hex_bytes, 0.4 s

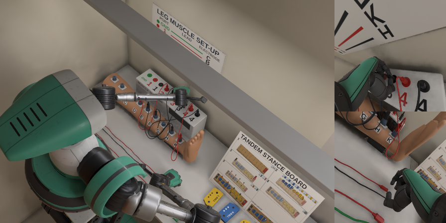R 92 1573 724, -1 100 1, 70 0 72, 12, tips 18 28 107, 17 66 108, 6 43 74, -10 40 66, -21 40 59. L 165 1462 1104, 4 100 6, -12 6 -99, 1, tips 17 -35 107, 18 -56 109, 7 -45 62, -10 -44 56, -23 -42 51. Base. Camera 2420, 5 81 58, 100 -6 0

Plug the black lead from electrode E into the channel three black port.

7F5815843800800800E148008008008008008008008008008008008008008008008027FC7E1800800800FFF800800800800800800800800800800800800800800800800800800
